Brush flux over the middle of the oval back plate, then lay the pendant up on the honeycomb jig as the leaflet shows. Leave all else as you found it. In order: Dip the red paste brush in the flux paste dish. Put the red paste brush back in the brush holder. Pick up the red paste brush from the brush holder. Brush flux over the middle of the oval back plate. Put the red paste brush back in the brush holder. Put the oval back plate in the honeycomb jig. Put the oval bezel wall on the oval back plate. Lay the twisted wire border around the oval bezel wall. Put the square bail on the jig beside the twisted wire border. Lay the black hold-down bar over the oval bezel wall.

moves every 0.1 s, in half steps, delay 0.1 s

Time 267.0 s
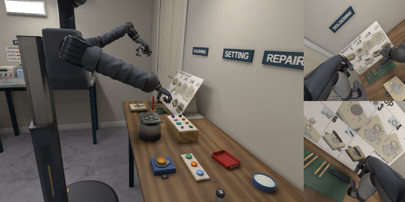C518 R523602541500600499597500523012t518527607i518566608m507544574r490540566l479539560e496546454 L484525575500600500401500484019t517477606i517430607m506457574r490460566l479461560e396502613

R496536521
R496544525e483512526
R496544525502500499500e484510528
R496536516
R499528505
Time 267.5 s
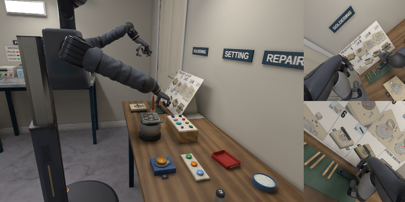C518 R522613547500600500597500523012t518527607i518566608m507544574r490540566l479539560e491549461 L484525575500600500401500484019t517477606i517430607m506457574r490460566l479461560e396502613

R499524503
R500520500
R500510500
hold
R500500500
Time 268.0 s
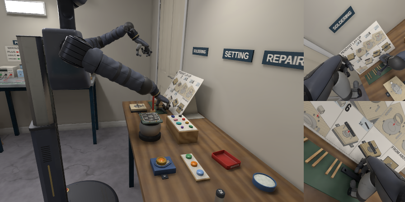C518 R522617547500600500597500523012t518527607i518566608m507544574r490540566l479539560e490551462 L484525575500600500401500484019t517477606i517430607m506457574r490460566l479461560e396502613

Rt500504500i500496500
Rt500505500i500495500
Ri500495500
Ri501495500
Rt500501500i501495500
Rt500502500i501495500
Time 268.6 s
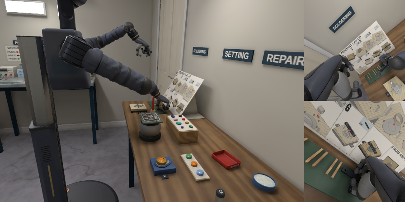C518 R522617547500600500597500523004t518532607i518560608m507544574r490540566l479539560e490551462 L484525575500600500401500484019t517477606i517430607m506457574r490460566l479461560e396502613

Rt500499499i500499499
Rt500502498i500497498m500500499r500500499l500500499
Rt501506496i501495496m500500497r500500497l500500497
Rt501507497i501494497
Rt500507497i501492496m500500497r500500497l501500497
